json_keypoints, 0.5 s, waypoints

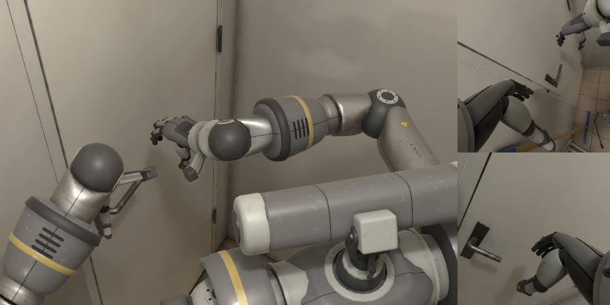R 483 186 1162, 20 15 -97, 84 49 25, 59, tips 13 3 104, 18 75 105, 3 75 105, -10 76 102, -24 77 91. L 301 348 1288, -24 3 -97, -95 -20 23, 81, tips 13 10 103, 18 -89 104, 3 -89 105, -11 -90 102, -24 -88 86. Camera -363 350 2329, 56 -19 -80, -28 -96 3
{"right": {"points": [459.7, 167.8, 1278.5, 450.2, 166.7, 1152.5, 516.4, 205.5, 1172.0], "thumb": [12.5, 3.4, 104.2], "index": [17.7, 74.9, 105.2], "middle": [3.4, 75.4, 105.3], "ring": [-10.4, 75.7, 102.2], "little": [-23.6, 77.2, 91.0]}, "left": {"points": [330.6, 344.0, 1403.9, 253.3, 338.2, 1299.4, 349.1, 358.0, 1275.9], "thumb": [12.6, 10.3, 103.3], "index": [17.8, -89.0, 104.3], "middle": [3.4, -89.5, 105.3], "ring": [-10.6, -90.1, 102.1], "little": [-23.6, -87.9, 85.7]}}

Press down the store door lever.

{"right": {"points": [437.0, 236.3, 1196.2, 440.9, 240.6, 1070.0, 493.6, 292.4, 1098.3], "thumb": [12.6, 3.2, 104.1], "middle": [3.3, 75.3, 105.3], "ring": [-10.5, 75.2, 102.3], "little": [-23.5, 77.1, 91.2]}, "left": {"points": [323.5, 351.5, 1405.5, 244.5, 344.4, 1302.4, 339.5, 366.0, 1277.2]}}
